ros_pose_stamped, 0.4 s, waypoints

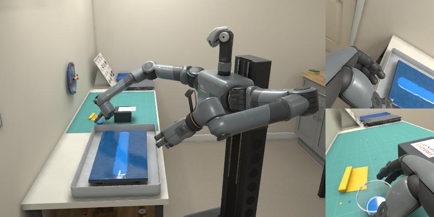R 582 -596 40, 46 -53 -71, -73 -68 4, 78, tips 17 0 124, 28 94 125, 6 94 125, -13 40 66. L 477 319 301, -1 -82 -57, -90 -24 36, 36, tips 17 -20 123, 26 -73 125, 6 -73 125, -13 -41 66. Base. Camera 825 1236 764, -32 -88 -34, -94 35 0
right_pose: {position: {x: 0.5824, y: -0.5956, z: 0.0401}, orientation: {x: 0.852, y: -0.362, z: 0.339, w: 0.168}}
right_gripper: {position: 0.0778}
right_thumb: {thumb_x: 0.0169, thumb_y: -0.0004, thumb_z: 0.1239}
right_index: {index_x: 0.0278, index_y: 0.0936, index_z: 0.1252}
right_middle: {middle_x: 0.0056, middle_y: 0.0942, middle_z: 0.1245}
right_ring: {ring_x: -0.0131, ring_y: 0.0404, ring_z: 0.0664}
left_pose: {position: {x: 0.4774, y: 0.3186, z: 0.3011}, orientation: {x: 0.749, y: -0.471, z: 0.245, w: 0.397}}
left_gripper: {position: 0.0362}
left_thumb: {thumb_x: 0.0168, thumb_y: -0.0202, thumb_z: 0.1232}
left_index: {index_x: 0.0259, index_y: -0.0729, index_z: 0.1246}
left_middle: {middle_x: 0.0056, middle_y: -0.0728, middle_z: 0.1247}
left_ring: {ring_x: -0.0131, ring_y: -0.0406, ring_z: 0.0662}
base: {forward: 0.0000, left: 0.0000, turn_left: 0.000}

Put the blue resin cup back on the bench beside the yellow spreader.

right_pose: {position: {x: 0.5440, y: -0.5511, z: 0.1230}, orientation: {x: 0.852, y: -0.362, z: 0.339, w: 0.168}}
right_gripper: {position: 0.0784}
right_thumb: {thumb_x: 0.0168, thumb_y: -0.0012, thumb_z: 0.1237}
right_index: {index_x: 0.0278, index_y: 0.0936, index_z: 0.1251}
right_middle: {middle_x: 0.0056, middle_y: 0.0935, middle_z: 0.1253}
right_ring: {ring_x: -0.0132, ring_y: 0.0404, ring_z: 0.0665}
left_gripper: {position: 0.0359}
left_thumb: {thumb_x: 0.0170, thumb_y: -0.0204, thumb_z: 0.1230}
left_index: {index_x: 0.0263, index_y: -0.0725, index_z: 0.1245}
left_middle: {middle_x: 0.0056, middle_y: -0.0721, middle_z: 0.1247}
left_ring: {ring_x: -0.0134, ring_y: -0.0407, ring_z: 0.0657}
